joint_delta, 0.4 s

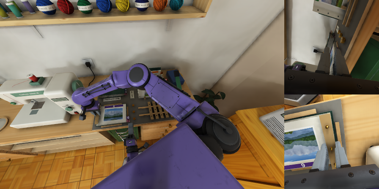R joints 99 -9 55 62 -42 -75 107, 517 81 815, 0 0 -100, 40 92 0, 20. L joints -2 22 102 108 107 -65 -152, 325 -80 801, 92 -40 0, -3 -9 -100, 14. Torso joints 717. Base. Head -31 54. Camera 113 -38 1424, 50 -31 -81, -52 -85 0

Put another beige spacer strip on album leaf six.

R488495493491494508495492 B500500500
